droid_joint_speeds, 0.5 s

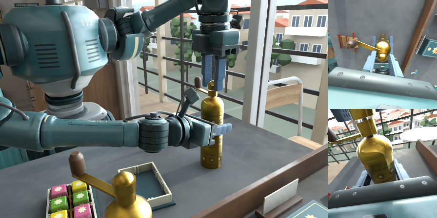R joints 68 3 -86 64 -33 32 -84, 482 231 109, -7 97 -22, 100 7 1, 54. L joints 124 40 -117 93 -65 86 127, 482 211 221, -1 1 -100, 99 -16 -1, 34. Torso joints 390. Base. Camera 878 -215 382, -76 54 -36, 59 80 -4

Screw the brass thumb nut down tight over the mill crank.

[0.00, 0.00, 0.00, 0.00, 0.00, 0.00, 0.00, 0.62, 0.06, -0.01, -0.09, 0.01, 0.05, -0.06, 0.83, 0.89, 0.000, 0.000, 0.000, 0.000]
